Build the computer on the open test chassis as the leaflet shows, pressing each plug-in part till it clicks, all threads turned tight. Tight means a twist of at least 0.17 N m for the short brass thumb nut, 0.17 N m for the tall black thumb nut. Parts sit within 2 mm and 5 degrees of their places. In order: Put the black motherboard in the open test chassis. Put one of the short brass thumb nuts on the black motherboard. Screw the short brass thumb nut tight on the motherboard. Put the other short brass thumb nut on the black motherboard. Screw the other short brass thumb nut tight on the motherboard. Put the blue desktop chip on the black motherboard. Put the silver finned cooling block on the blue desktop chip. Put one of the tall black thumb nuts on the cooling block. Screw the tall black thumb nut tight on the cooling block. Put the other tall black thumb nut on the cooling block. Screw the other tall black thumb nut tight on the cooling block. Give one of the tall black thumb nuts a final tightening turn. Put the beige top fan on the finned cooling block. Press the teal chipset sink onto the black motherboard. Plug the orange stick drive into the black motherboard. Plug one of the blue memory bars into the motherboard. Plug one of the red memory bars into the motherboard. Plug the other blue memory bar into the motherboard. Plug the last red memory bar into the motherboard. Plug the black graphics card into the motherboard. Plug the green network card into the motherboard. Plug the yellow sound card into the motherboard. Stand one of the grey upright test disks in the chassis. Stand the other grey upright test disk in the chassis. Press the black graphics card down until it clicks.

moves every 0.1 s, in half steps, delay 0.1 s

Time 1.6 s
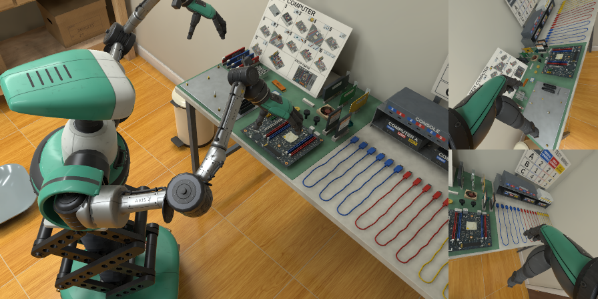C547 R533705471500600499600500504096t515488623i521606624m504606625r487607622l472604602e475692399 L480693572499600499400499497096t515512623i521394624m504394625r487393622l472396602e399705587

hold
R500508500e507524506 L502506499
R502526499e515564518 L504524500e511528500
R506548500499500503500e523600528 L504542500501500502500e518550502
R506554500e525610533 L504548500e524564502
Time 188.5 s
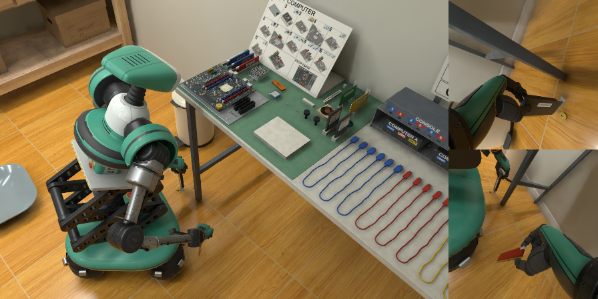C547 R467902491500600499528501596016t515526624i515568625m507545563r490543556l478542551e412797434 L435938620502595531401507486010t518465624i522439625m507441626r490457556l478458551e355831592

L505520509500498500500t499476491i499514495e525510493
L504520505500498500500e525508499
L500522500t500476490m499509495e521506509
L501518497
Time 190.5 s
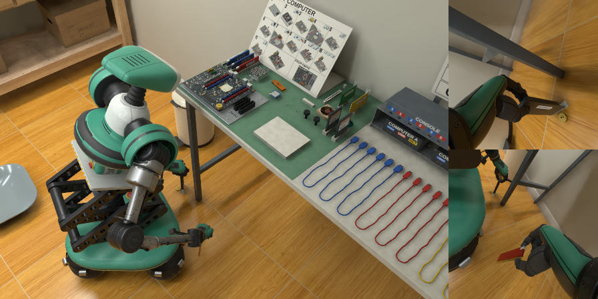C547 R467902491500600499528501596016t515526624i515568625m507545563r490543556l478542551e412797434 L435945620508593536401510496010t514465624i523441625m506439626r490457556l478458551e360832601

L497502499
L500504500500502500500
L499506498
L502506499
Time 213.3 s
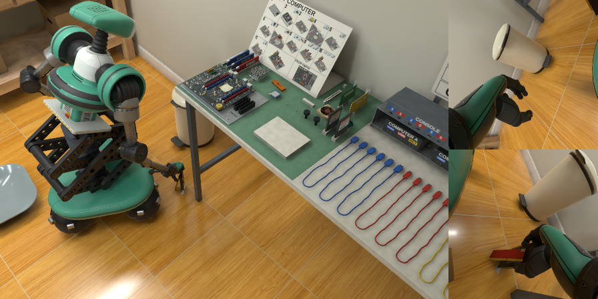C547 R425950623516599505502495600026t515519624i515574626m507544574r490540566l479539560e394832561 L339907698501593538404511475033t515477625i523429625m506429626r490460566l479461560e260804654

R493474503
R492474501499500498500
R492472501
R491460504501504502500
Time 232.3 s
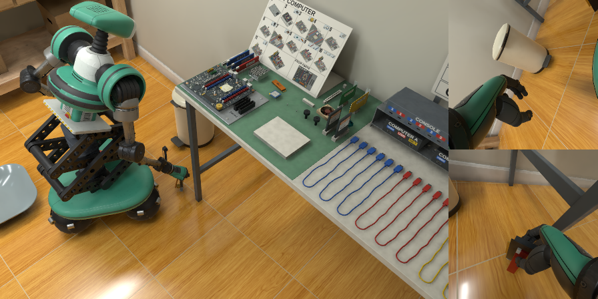C547 R430950624489594533599511502022t515530624i523567625m506566625r490543556l478542551e391833564 L339907698500593538404511475033t515477625i523429625m506429626r490460566l479461560e260804654

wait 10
B499499500
B497498499
B496498499
B495497499
B494496499
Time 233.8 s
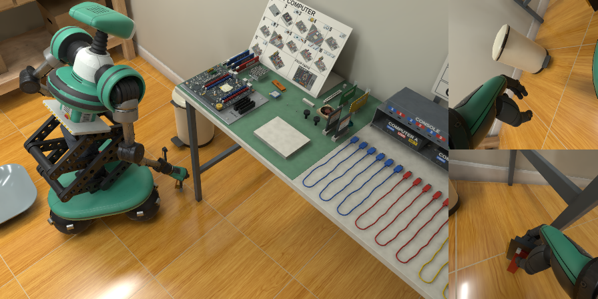C547 R430950622489594533599511501022t515530624i523567625m506566625r490543556l478542551e391833562 L338907697501593538404511475033t515477625i523429625m506429626r490460566l479461560e260804652

B493496499
Ri499488497 B492496499
B491495499
Rt502523492 B491494498
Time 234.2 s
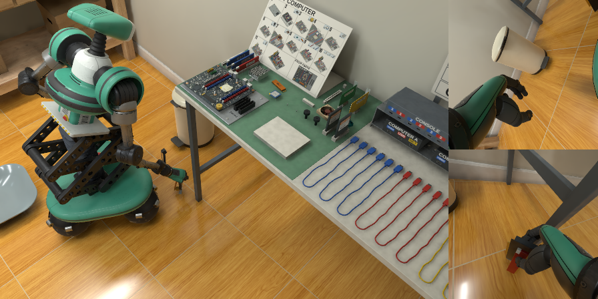C547 R429950618489594533599511501022t515530624i524567625m506566625r490543556l478542551e389833558 L338908693501593538404511475033t515477625i523429625m506429626r490460566l479461560e259804649

B491494498
B491494498
B490495498
B491495498
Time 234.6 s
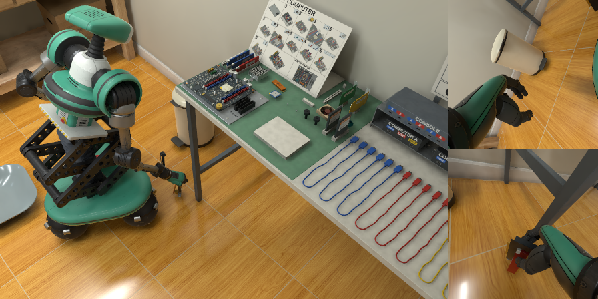C547 R428950613489594533599511501022t515530624i524566625m506566625r490543556l478542551e388833553 L337907689501593538404511476033t515477625i523429625m506429626r490460566l479461560e258804645

B491495499
B492495499
B492495498
B494496498
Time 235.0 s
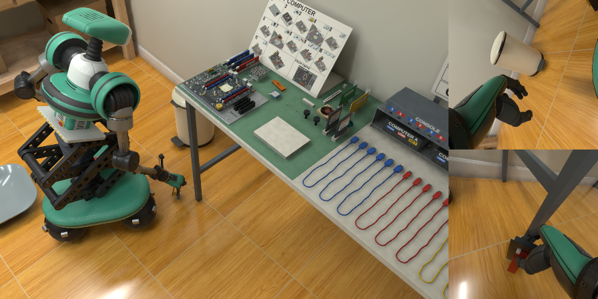C547 R426950608490594533599511500022t515530624i524566625m506566625r490543556l478542551e387833549 L336907684501593538403511476033t515477625i523429625m506429626r490460566l479461560e257804642

B495497499
B496498500
B497498500
B498499500
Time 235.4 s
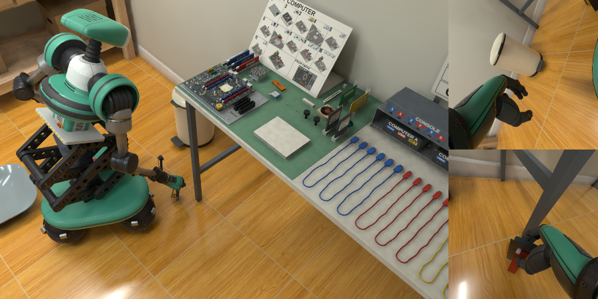C547 R426950607490594533599511500022t515530624i524566625m506566625r490543556l478542551e386833547 L336907683501593538403511476033t515477625i523429625m506429626r490460566l479461560e256804640

hold
B499499500
B498498499
Ri498488496 B496498499
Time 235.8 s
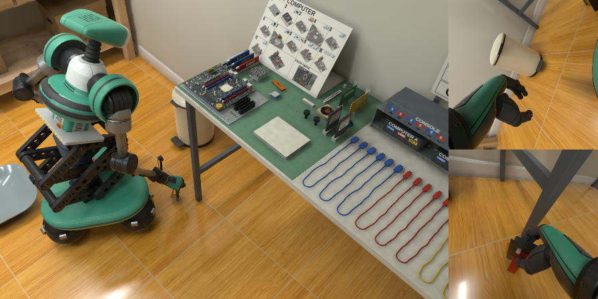C547 R426950606490594533599511500022t515530624i524566625m506566625r490543556l478542551e386833546 L336908682501593537403511476033t515477625i523429625m506429626r490460566l479461560e256804639

B495498499
B494497499
B493496499
B492495499
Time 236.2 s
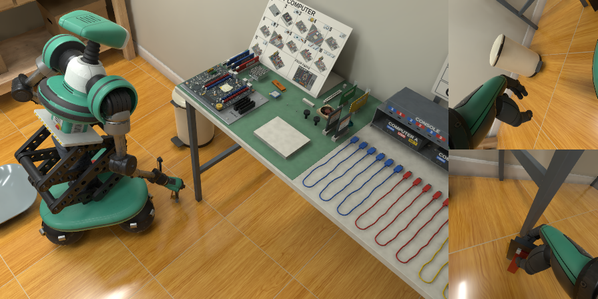C547 R425950603490594533599511500022t515530624i523566625m506566625r490543556l478542551e385833544 L335907680501593538403511477033t515477625i523429625m506429626r490460566l479461560e255804637

B492495498
B492495498
B491494498
B490494498
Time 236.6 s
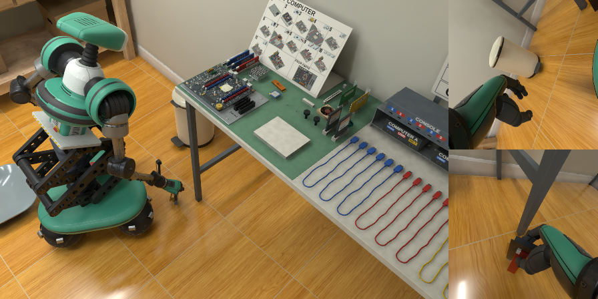C547 R424950599490594533599511499022t515530624i523566625m506566625r490543556l478542551e383833540 L334908676501593537403511477033t515477625i523429625m506429626r490460566l479461560e255804633

B490494498
B491495499
B492495499
B492495498
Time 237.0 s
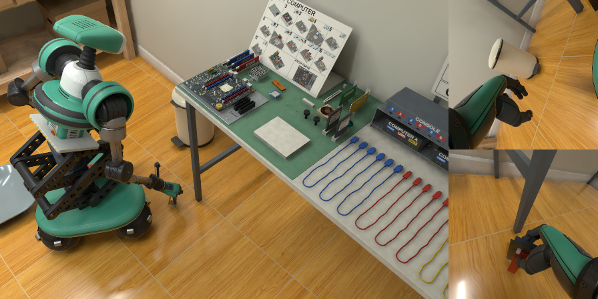C547 R422950594490594533599511499022t515530624i523566625m506566625r490543556l478542551e382833535 L333907671502593538403511478033t515477625i523429625m506429626r490460566l479461560e253804629

B493495498
Rm500489496 B494496499
B495497500
B496498499
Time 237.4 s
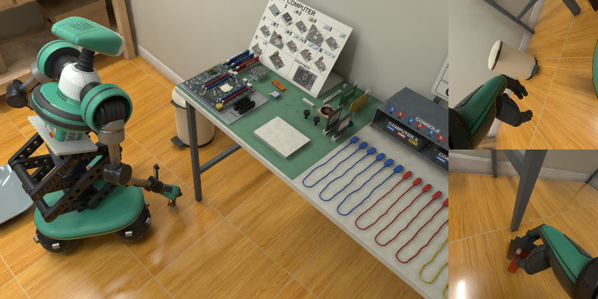C547 R422950591490594533599511498022t514530624i523566625m506566625r490543556l478542551e381833532 L333907668502593538403511478033t515477625i523429625m506429626r490460566l479461560e253804627

B497499499
hold
B498499500
B497498500
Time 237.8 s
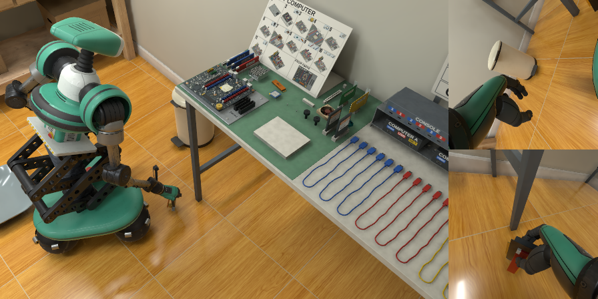C547 R421950590490594533599511498022t514530624i523566625m506566625r490543556l478542551e380833531 L333907667502593537403511478033t515477625i523429625m506429626r490460566l479461560e252804626

B495497499
B493496499
B492495499
B493496499
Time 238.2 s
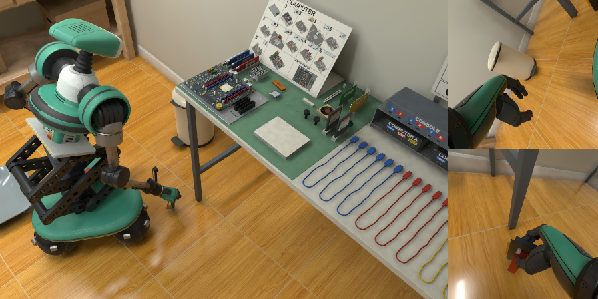C547 R420950587490594533599511498022t514530624i523566625m506567625r490543556l478542551e379833528 L332907664502593538403511478033t515477625i523429625m506429626r490460566l479461560e252804623

B495497499
hold
B498495498
B497487495
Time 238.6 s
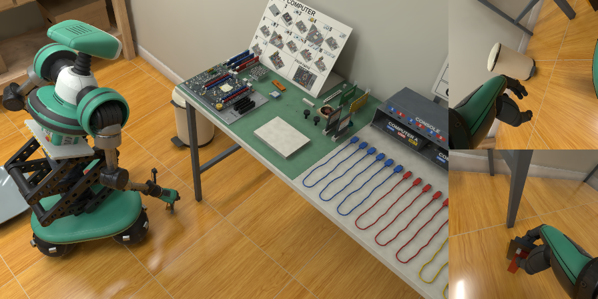C547 R420950584491594533599511497022t514530624i523566625m506567625r490543556l478542551e379833526 L332908662502593537403511479033t515477625i523429625m506429626r490460566l479461560e251804621

B493475492
Rt503522492 B490465488
B487456485
B486449483
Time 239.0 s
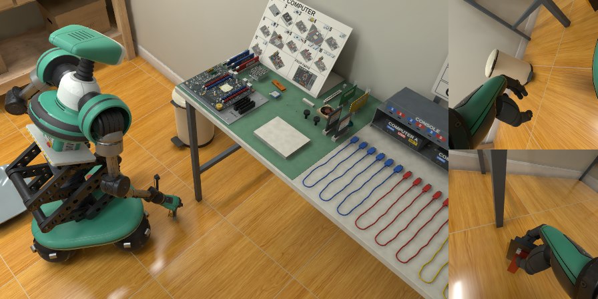C547 R426950568492594533599511494022t515530624i523566625m506566625r490543556l478542551e383833511 L341907649503593537402511482033t515477625i523429625m506429626r490460566l479461560e259804611

B484444481
B483442480
B483442480
B484444481
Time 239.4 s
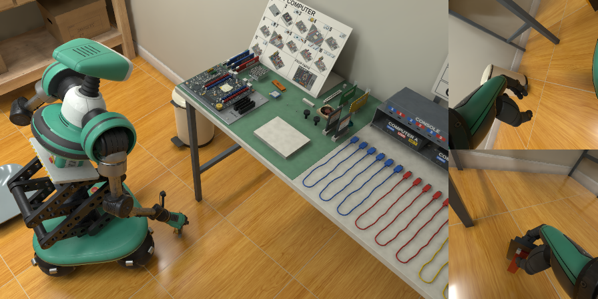C547 R436950540493594534599511489022t515530624i523566625m506566625r490543556l478542551e390833485 L355907626505593537401511487033t515477625i523429625m506429626r490460566l479461560e271804592

B485449483
B487456485
B490465488
B494475491
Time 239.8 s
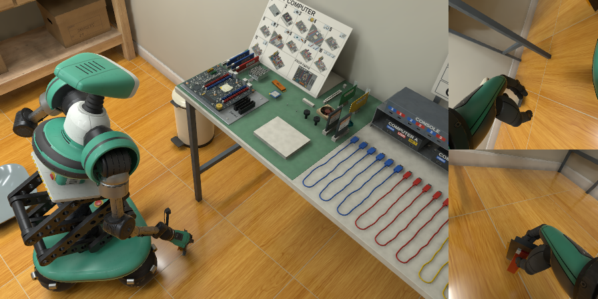C547 R443950516495594535598511484022t515530624i523566625m506566625r490543556l478542551e394833465 L366907605507593537401511492033t515477625i523429625m506429626r490460566l479461560e280804576

B497486496
hold
hold
hold
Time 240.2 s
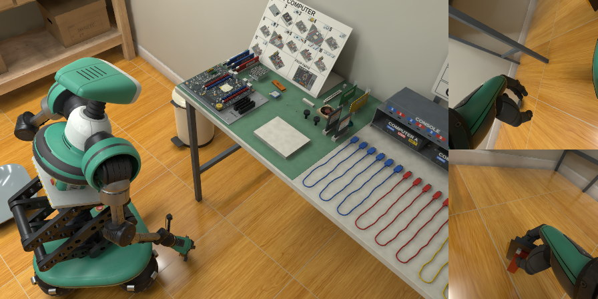C547 R444950513495594534598511484022t515530624i523566625m506566625r490543556l478542551e395833461 L367907603507593537401511492033t515477625i523429625m506429626r490460566l479461560e282804573

hold
R500500500t503522493i499488496
R500496500 L500498500
R503488501e497492503 L501490502e500494489
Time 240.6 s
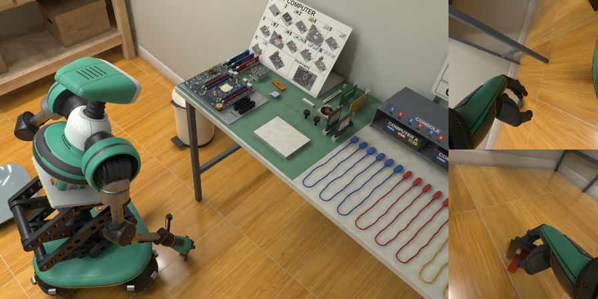C547 R444949513495594534598511484022t515529624i523566625m506566625r490543556l478542551e395833461 L367907603507593537401511492033t515477625i523429625m506429626r490460566l479461560e282804573

R504480500t503523492e496480506 L503480501e499488481
R504470505502500499500e498470511 L503470501501500497500e499480481
R503464501e499462513 L501466502e500474487
R503454501t504523492e497452514 L501458502e496466491
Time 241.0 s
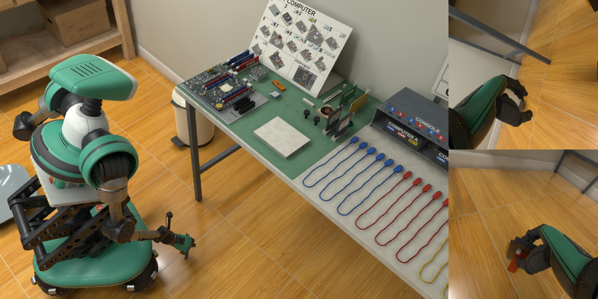C547 R445943514496594535598511484022t514529624i523566625m506566625r490543556l478542551e394827463 L368901604508592538401512492033t515477625i523429625m506429626r490460566l479461560e282800570

R500448500499500498500e494446513 L502450499e494460496
R500442500e488444509 L500444500e491454504
R500444500500500500500t503523492e486446509 L498446501e491454505
R498452501e493448515 L500452500e494458502
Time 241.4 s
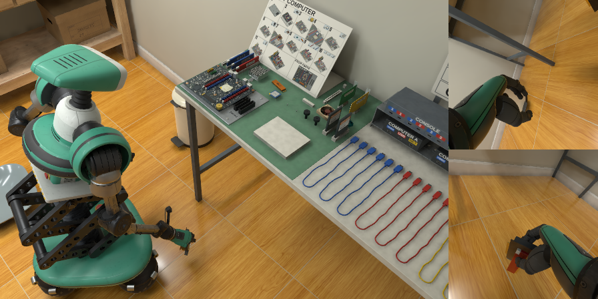C547 R446933514497594535598510484022t515529624i523566625m506566625r490543556l478542551e392816465 L368890604508592538401512492033t515477625i523429625m506429626r490460566l479461560e280791570

R498456501e500448517 L500458500e497462499
R500456500e503448518 L502458499e497462499
R500456500e503448518 L500456500e496460501
R498458501e507448519 L500458500e496460501
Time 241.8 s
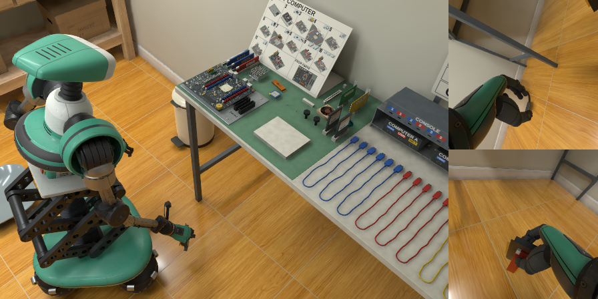C547 R446924514496594535598510484022t515529624i523566625m506566625r490543556l478542551e393805468 L369882604508592537401512492033t515477625i523429625m506429626r490460566l479461560e280783570

R497456503e507448519 L497456499e496460501
R496458501e512446519 L499458498e497460499
R501456502e514446520 L499458498e499460498
R510444505502500499500e506446511 L500456500e497460499
